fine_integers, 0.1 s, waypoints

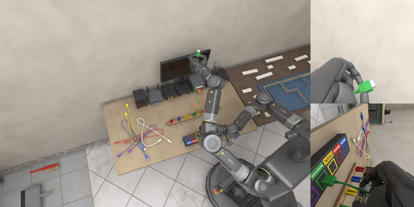R 479 142 113, 71 -18 -68, 28 96 5, 17, tips 15 25 124, 15 69 125, 7 44 69, -10 41 61, -22 40 56. L 734 61 562, 69 -70 -18, -71 -71 0, 8, tips 18 -30 107, 18 -61 109, 7 -45 63, -10 -43 56, -22 -42 51. Base. Camera 193 693 1461, 41 -25 -88, -57 -82 -4
47948,14196,11310,3576,22882,-896,1708,1470,2458,12419,1524,6894,12540,673,4439,6895,-978,4115,6099,-2162,3959,5572,73423,6074,56157,19381,-8077,16124,779,1821,-3023,10734,1791,-6139,10901,667,-4465,6307,-1028,-4280,5571,-2195,-4172,5080,0,0,0

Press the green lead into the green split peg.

50978,13625,12954,4024,25125,-774,1699,1475,2417,12420,1515,6949,12538,621,4354,7226,-983,4119,6257,-2096,3922,5762,73380,6059,56072,19382,-7879,16111,0,1833,-4254,10088,2082,-4721,10085,669,-4470,6304,-1062,-4227,5625,-2123,-4079,5150,34,45,3
